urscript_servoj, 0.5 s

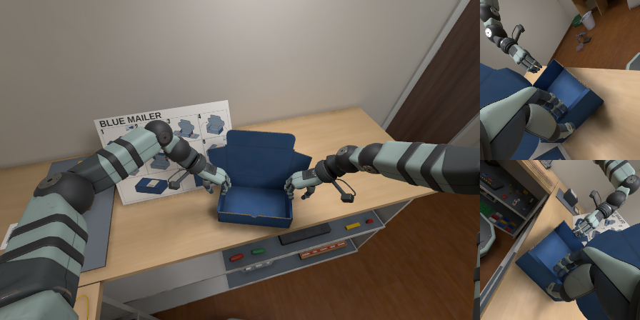R joints 111 29 33 86 5 -35 -102, 520 -132 919, 0 0 -100, 3 100 0, 22, tips 13 22 104, 17 57 106, 3 57 105, -11 57 102. L joints 75 36 103 74 67 -16 -140, 521 125 904, -1 0 -100, -3 100 0, 22, tips 12 -22 105, 18 -56 105, 3 -57 105, -11 -57 102. Torso joints 781. Base. Head 6 49. Camera 134 8 1512, 66 7 -75, 11 -99 0
servoj([1.9361, 0.5000, 0.5795, 1.4993, 0.0937, -0.6187, -1.7831]) # right
rq_move(186) # right
set_thumb([0.013, 0.022, 0.104]) # right
set_index([0.017, 0.057, 0.106]) # right
set_middle([0.003, 0.057, 0.105]) # right
set_ring([-0.011, 0.057, 0.102]) # right
servoj([1.3061, 0.6215, 1.7963, 1.2897, 1.1747, -0.2843, -2.4519]) # left
rq_move(184) # left
set_thumb([0.012, -0.022, 0.105]) # left
set_index([0.018, -0.056, 0.105]) # left
set_middle([0.003, -0.057, 0.105]) # left
set_ring([-0.011, -0.057, 0.102]) # left
set_torso([0.781])
set_base([0.000, 0.000, 0.0000])
set_head([0.1053, 0.8467])

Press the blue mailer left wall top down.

servoj([1.9316, 0.4962, 0.5810, 1.4901, 0.0933, -0.6236, -1.7817]) # right
set_thumb([0.012, 0.022, 0.104]) # right
servoj([1.2874, 0.6108, 1.7756, 1.2610, 1.1465, -0.2865, -2.4743]) # left
rq_move(185) # left
set_middle([0.004, -0.057, 0.106]) # left
set_base([0.000, 0.000, -0.0001])
